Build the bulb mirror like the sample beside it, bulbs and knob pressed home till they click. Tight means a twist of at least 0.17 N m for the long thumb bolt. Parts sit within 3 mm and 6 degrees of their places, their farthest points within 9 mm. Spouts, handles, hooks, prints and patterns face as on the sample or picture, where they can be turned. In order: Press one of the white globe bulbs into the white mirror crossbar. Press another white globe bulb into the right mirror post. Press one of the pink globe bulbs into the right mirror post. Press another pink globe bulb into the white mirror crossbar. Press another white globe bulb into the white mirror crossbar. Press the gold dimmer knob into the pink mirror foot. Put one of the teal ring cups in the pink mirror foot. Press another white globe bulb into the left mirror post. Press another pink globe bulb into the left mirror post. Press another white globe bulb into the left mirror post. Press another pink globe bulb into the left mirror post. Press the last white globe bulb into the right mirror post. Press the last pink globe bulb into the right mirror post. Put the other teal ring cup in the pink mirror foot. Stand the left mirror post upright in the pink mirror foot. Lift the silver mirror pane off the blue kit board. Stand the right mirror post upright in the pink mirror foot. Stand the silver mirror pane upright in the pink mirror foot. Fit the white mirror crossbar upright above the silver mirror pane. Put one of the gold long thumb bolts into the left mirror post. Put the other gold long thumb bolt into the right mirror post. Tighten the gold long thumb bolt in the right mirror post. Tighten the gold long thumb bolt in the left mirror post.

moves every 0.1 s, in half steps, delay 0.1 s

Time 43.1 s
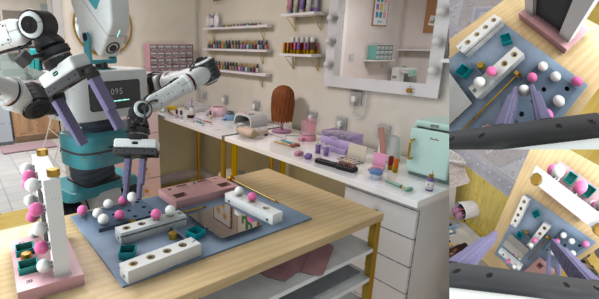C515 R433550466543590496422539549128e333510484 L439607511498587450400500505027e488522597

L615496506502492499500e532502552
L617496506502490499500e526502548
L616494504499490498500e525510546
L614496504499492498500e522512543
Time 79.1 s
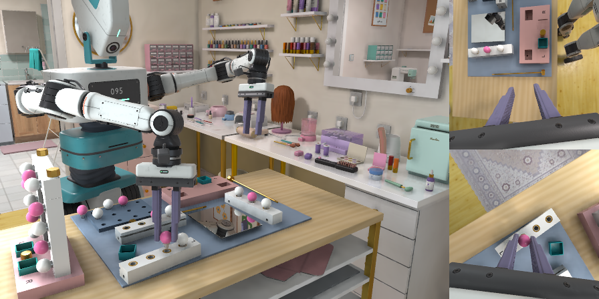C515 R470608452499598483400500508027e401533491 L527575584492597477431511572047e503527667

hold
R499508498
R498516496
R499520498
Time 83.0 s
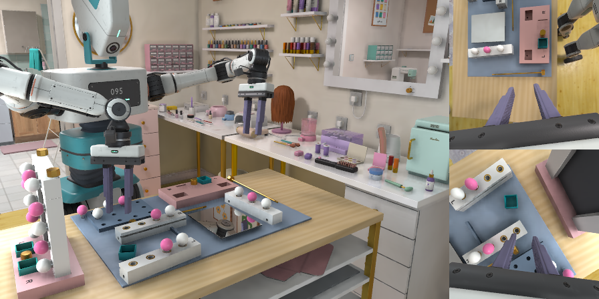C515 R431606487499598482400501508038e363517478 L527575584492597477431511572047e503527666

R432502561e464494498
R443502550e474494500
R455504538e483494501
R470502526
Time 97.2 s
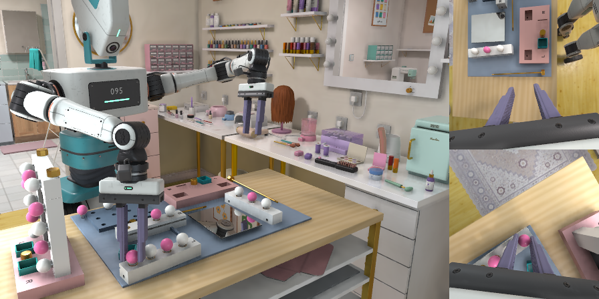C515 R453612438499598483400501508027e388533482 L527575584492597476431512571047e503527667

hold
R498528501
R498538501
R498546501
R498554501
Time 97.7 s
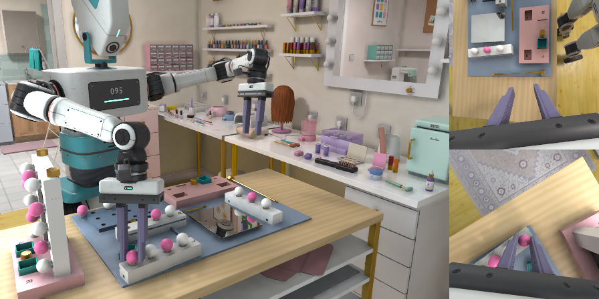C515 R453612438500598482400501508027e388533482 L526575584492597476431512571047e503527667

hold
hold
R500554500
hold
hold
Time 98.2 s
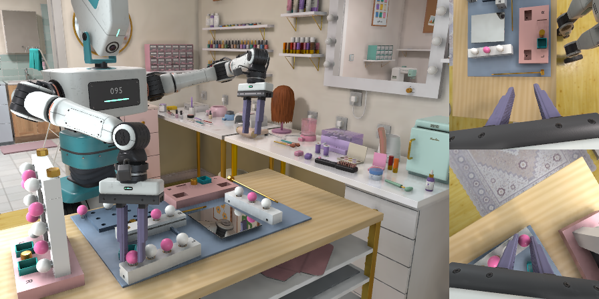C515 R453612438499598482400501508027e388534482 L526575585492597476431512571047e503527667

R500528500
R500506500505498502510
R500500500503500501508
hold
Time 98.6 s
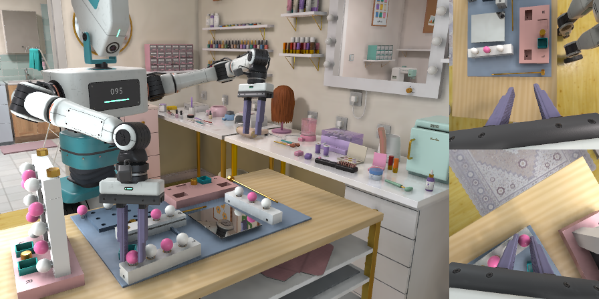C515 R453612438498599483400500508027e388533482 L527576584492597477431511571047e503527666

hold
hold
hold
hold
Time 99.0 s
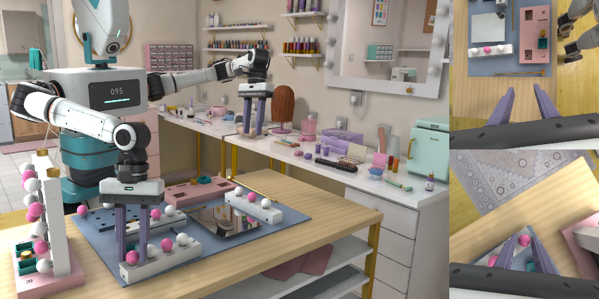C515 R453612438499599483400500508035e388533482 L527575584492597477431511572047e503527666

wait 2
R496476506
R492454516502500499503e483464496
R477462549504500500500
R460484581504500500500
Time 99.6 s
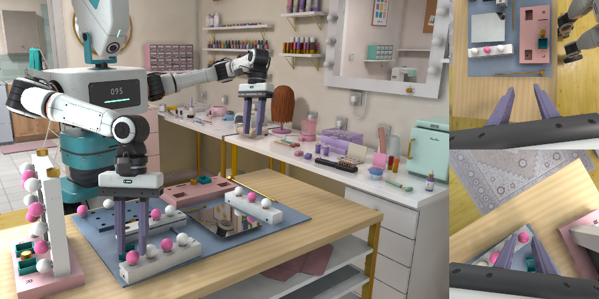C515 R453607440499599483400500508035e386529482 L527575584492597477431511572047e503527666

R452498598506500500500
R449502601507500501500
R448502604507500501500
R451504605509500501500e452482494
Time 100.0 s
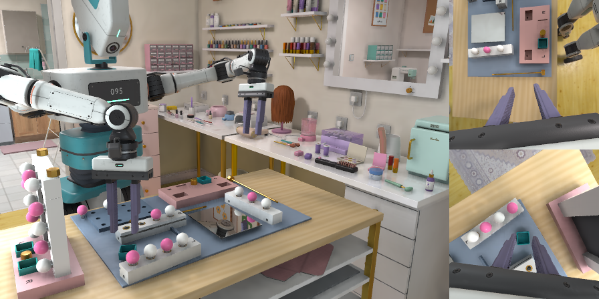C515 R443605460499599487400500508038e371522478 L527575584492597477431511572047e503527666

R451504605509500501500
R448504604509500501500
R450502603509500501500
R450502603507500501500
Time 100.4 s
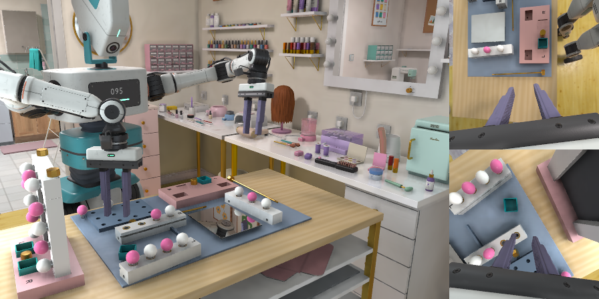C515 R431606487500600493400500508038e359519477 L527575584492597477431511572047e503527666

R452502602507500501500e486490502
R452504598509500501500e491488504
R458504587
R464502576506502500500
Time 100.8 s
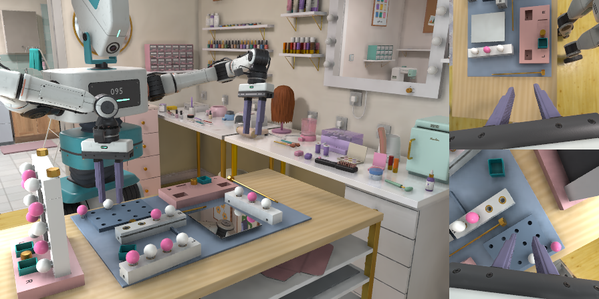C515 R421607509500600497400500507038e357516478 L527575584492597477431511572047e503527666

R473500561
R479502543504500500500
R488502524
hold
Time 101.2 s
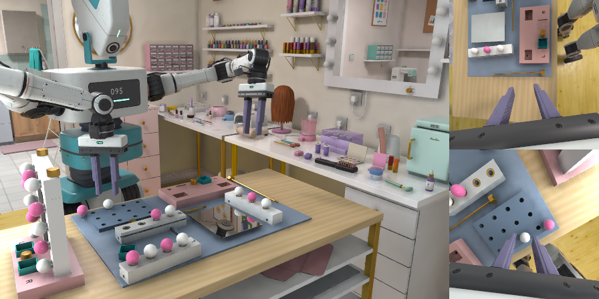C515 R416607520500600499400501508038e358516478 L527575584492597477431511572047e503527666

hold
hold
R500516500
R500532500
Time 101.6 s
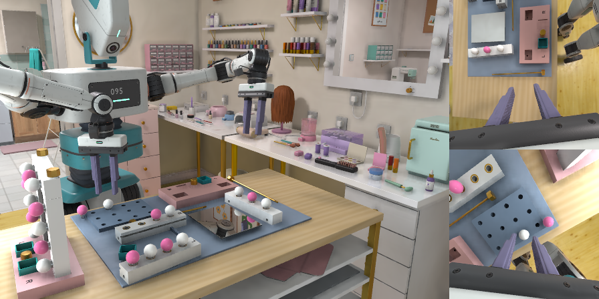C515 R415607521500600500400500508038e358516478 L527575584492597477431511572047e503527666

R501538502
R502536499
R500530500e513506501
R500520500e509504501
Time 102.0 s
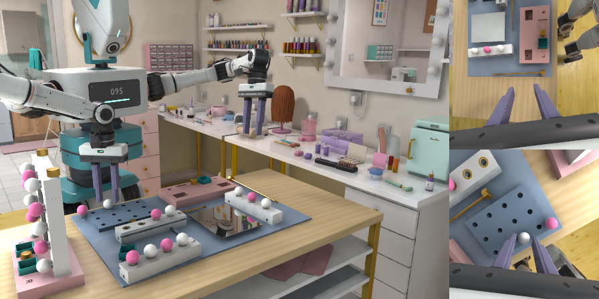C515 R415614521500600500400500508038e361520477 L527575584492597477431511572047e503527667

R500510500e504504500
R500502500500500500500
hold
R500500500500500500462
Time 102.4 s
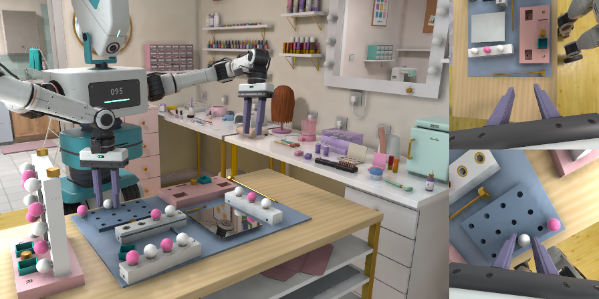C515 R415617521500600500400500508038e362520477 L527575584492597477431511571047e503527667

hold
hold
hold
hold
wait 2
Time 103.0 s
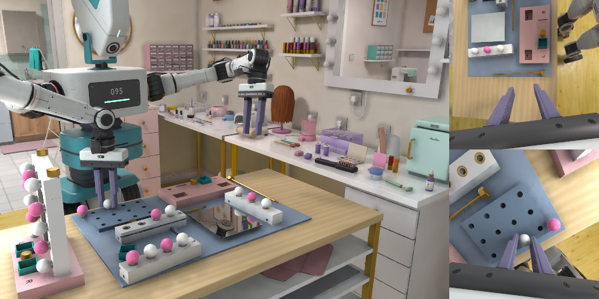C515 R415617521500600500400500508027e362520477 L527575584492597477431511572047e503527667

hold
R503472497
R511448489
R537452463
R563466437
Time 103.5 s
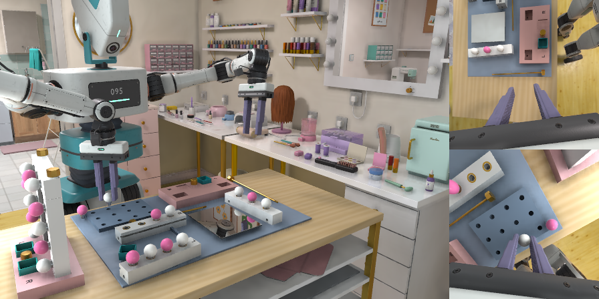C515 R419609517500600500400500508027e360518478 L527575584492597477431512571047e503527666

R577478425e526496504
R580486421e535496507
R578490422
R574492424
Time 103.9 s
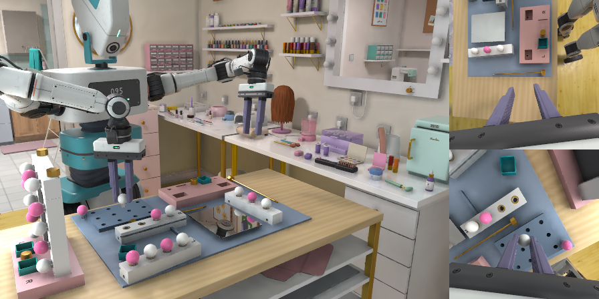C515 R436605500499600501400499508027e367518479 L527576584492597477431511571047e503527667

R566494434
R554498447
R534514466
R515526485
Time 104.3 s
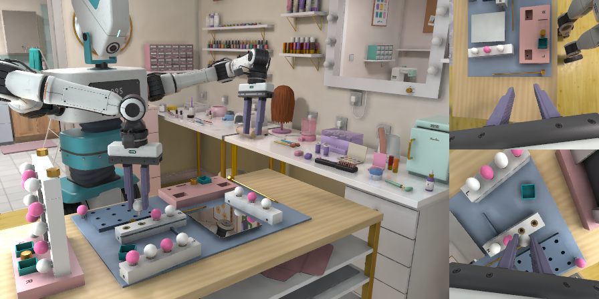C515 R447605488500600501400499508027e373520480 L527575584492597477431511571047e503527667

R504520494
hold
hold
hold
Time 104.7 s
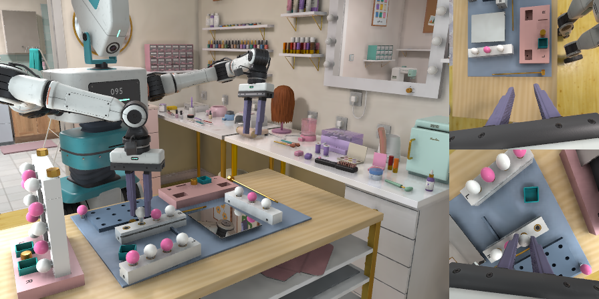C515 R448608487500600500400500508027e375522479 L527575584492597477431511571047e503527666

R501508502
R501516502
R501520502
R500520500
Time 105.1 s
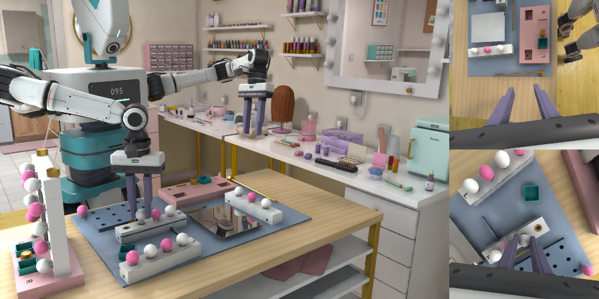C515 R448610487500600500400500508027e376523479 L527575584492597477431511572047e503527666

R500518500
R500514500
R500516500
hold
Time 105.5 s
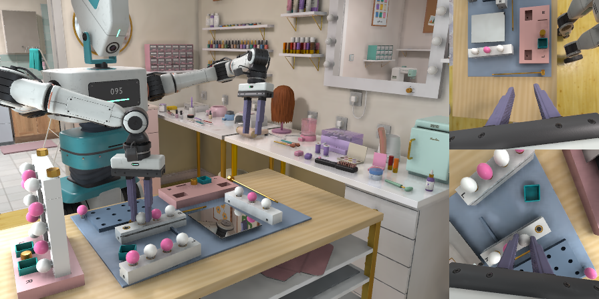C515 R448612487500600500400500508027e376524479 L527575584492597477431512572047e503527666

hold
R500524500
R500534500e509510501
R500540500e509510501
R500544500
hold
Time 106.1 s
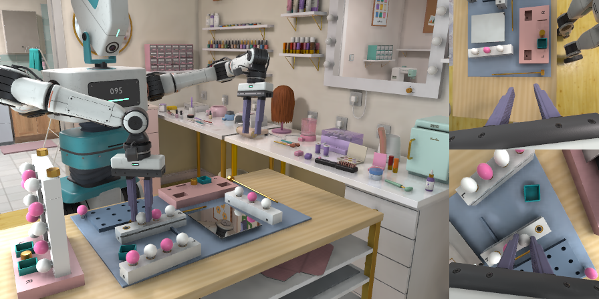C515 R448612487500600499400500508027e377524480 L526575584492597476431512571047e503527667

R497546499
hold
hold
R500522500
R500504500503500501510
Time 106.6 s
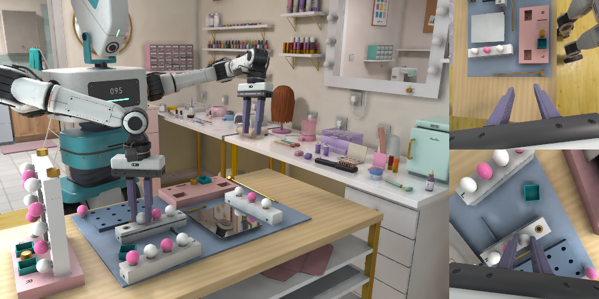C515 R448612487500600499400500508027e377524480 L526575584492597476431512571047e503527667

R500500500503500501508
hold
hold
hold
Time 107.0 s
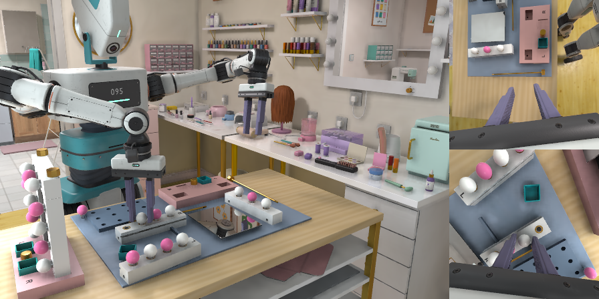C515 R448613487500600501400499508037e376524479 L527575584492597477431511571047e503527666

hold
hold
hold
R497476503
R489454511500498500500
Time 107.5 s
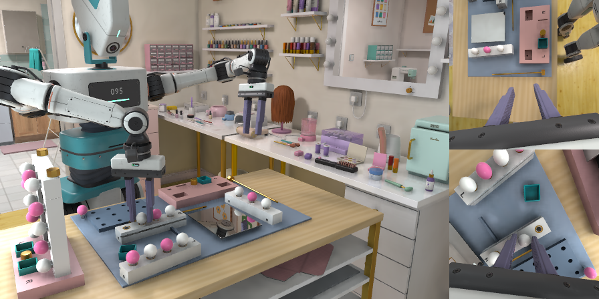C515 R448612487500600501400500508035e376524479 L527575584492597477431511572047e503527666

R464454532503494501500
R439468556507490501503
R426478567509488501500e440482492
R421482572509488501500
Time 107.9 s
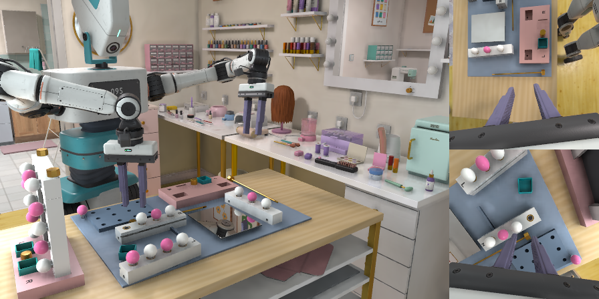C515 R438603497500600504400500503035e365518478 L527575584492597477431511572047e503527666

R418484573509488501500
R415490568510486502500
R410502548510486502500
R408514528510486502500e420522494
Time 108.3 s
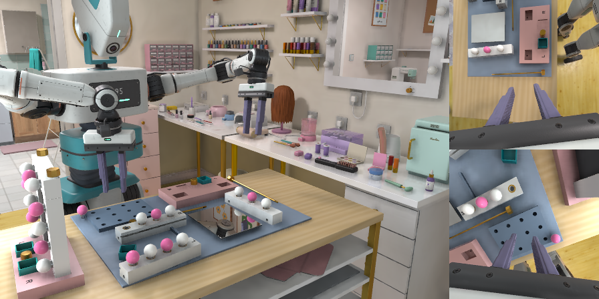C515 R423600511499600509400500494038e355518477 L527575584492597477431511572047e503527666

R415524505510488502500e417530498
R430528488508490503500e426538500
R447526483505492502500e439530504
R462520486504494500500e456522508
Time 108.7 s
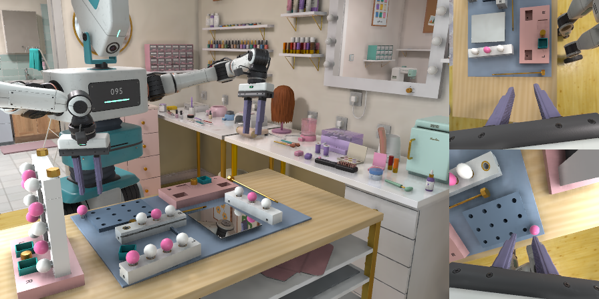C515 R403605513498599516401500484038e333527478 L527575584492597477431511572047e503527667

R480512493e476516504
R494504496
R501500497499500503500
hold
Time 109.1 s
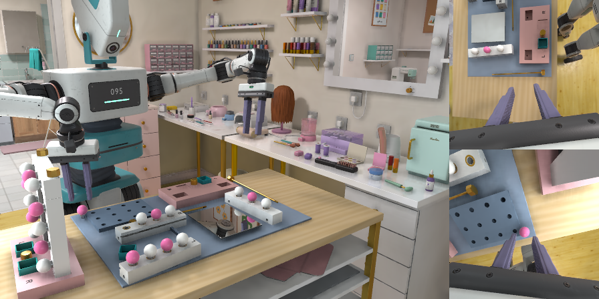C515 R399607511498598517402501482038e330529478 L527575584492597477431511571047e503527667

R500500500
R500504500
R500516500
R500532500
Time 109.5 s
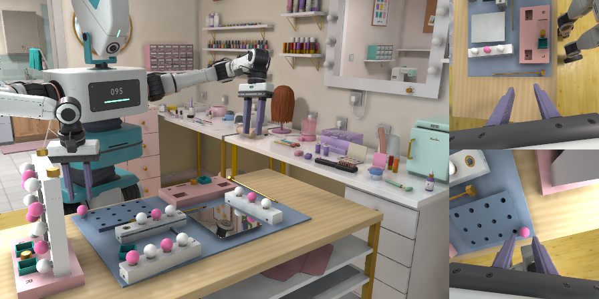C515 R399607511497599517402500482038e331529478 L527575584492597477431511572047e503527666

R500538500
R500536500
R500528500
R500520500
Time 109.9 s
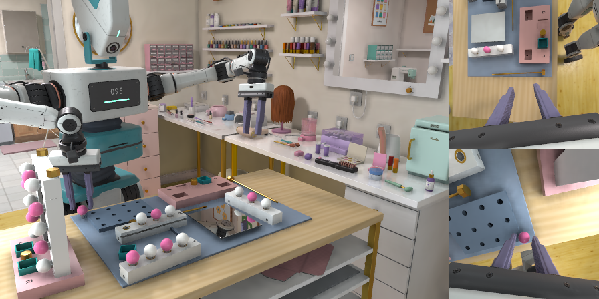C515 R399616511496598517402499482038e332531477 L527575584492597477431511572047e503527666

hold
R500502500
R500500500500500500462
hold
hold
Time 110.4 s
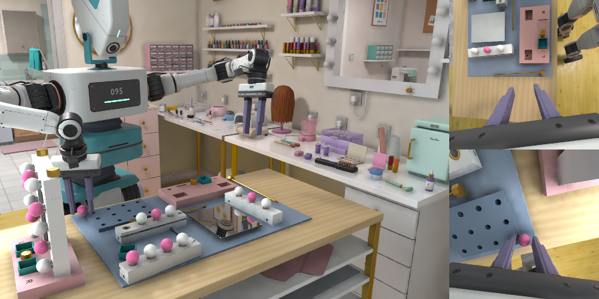C515 R399618511497598517402500482038e333532477 L527575584492597477431511572047e503527666

hold
hold
hold
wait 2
R503474501
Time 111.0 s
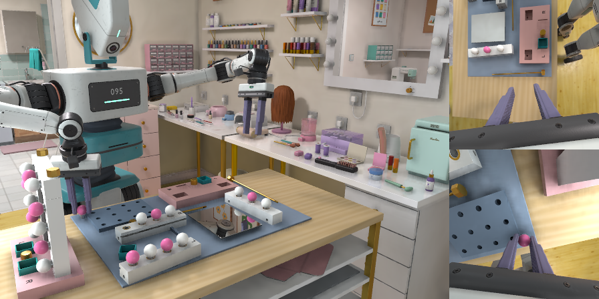C515 R399618511497598517402500482027e333532477 L527575584492597477431511572047e503527666

R510446502500502500500
R535430511500506500500e530462500
R562428513500510500500e560450499
R580446490500514500500e569458499
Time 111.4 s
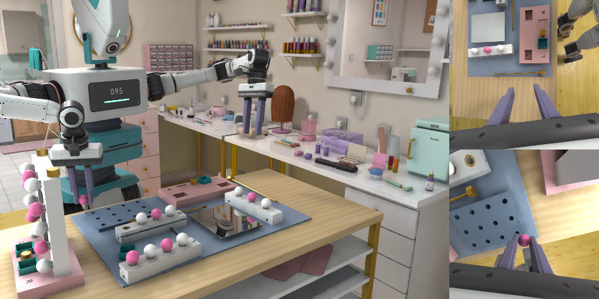C515 R405605513497599517401500485027e339524477 L527575584492597477431511572047e503527666

R589470463502516499500e567474500
R585492434502516499500
R576510417499514498500
R571516414499514498500
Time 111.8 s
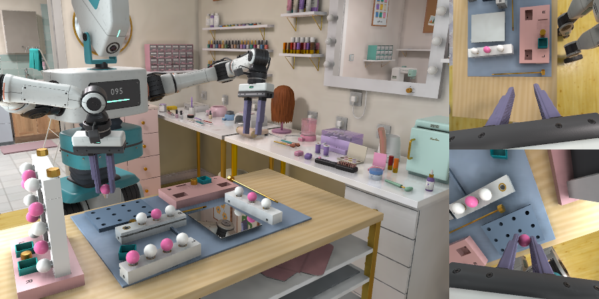C515 R423600502498598518400499497027e353522476 L527575584492597477431511571047e503527666

R566516419499514498500e548506502
R556516427497512499500
R545518440497508499500
R528526462497506499500
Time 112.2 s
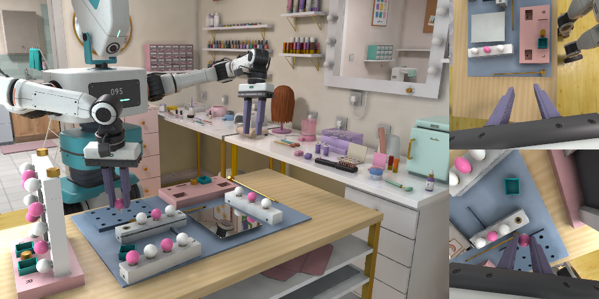C515 R437603485500598518400499506027e364524477 L527575584492597477431511571047e503527666

R512530482
R502522495
hold
hold
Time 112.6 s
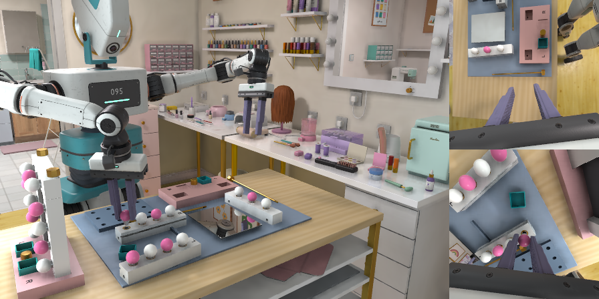C515 R439608481501598517400500508027e365526476 L527575584492597477431511571047e503527666

hold
R499508498
R500516500
R500520500
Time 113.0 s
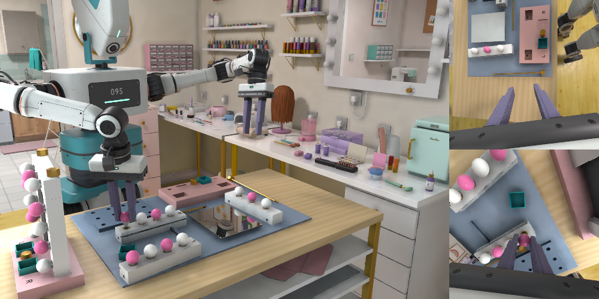C515 R439610481501598517400499508027e366527476 L527575584492597477431511571047e503527666

R502518499
R500516500
R500514500
R500516500
